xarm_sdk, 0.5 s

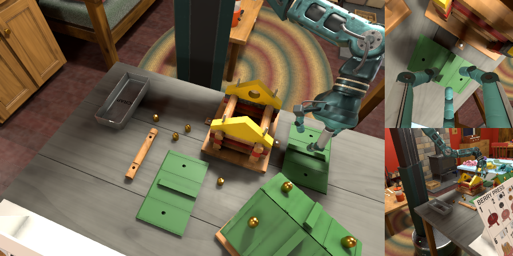R 520 202 73, 0 -3 -100, -89 46 -2, 48, tips 0 -31 152, 28 16 153, -28 16 153. Base. Camera 818 -150 590, -56 8 -82, 10 99 2
arm.set_servo_cartesian([519.7, 201.7, 73.2, -179.1, -1.2, -117.4])
arm.set_gripper_position(276)
arm.move_thumb(0.0, -31.4, 152.3)
arm.move_index(28.4, 16.4, 152.9)
arm.move_middle(-28.4, 16.4, 152.9)
base.move(0.0, 0.0, 0.0)

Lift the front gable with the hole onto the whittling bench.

arm.set_servo_cartesian([450.4, 119.0, 163.8, -181.8, -4.7, -117.3])
arm.set_gripper_position(267)
arm.move_thumb(0.0, -31.3, 152.3)
arm.move_index(27.6, 15.5, 151.9)
arm.move_middle(-28.1, 16.1, 152.8)
base.move(0.2, 0.0, 0.0)
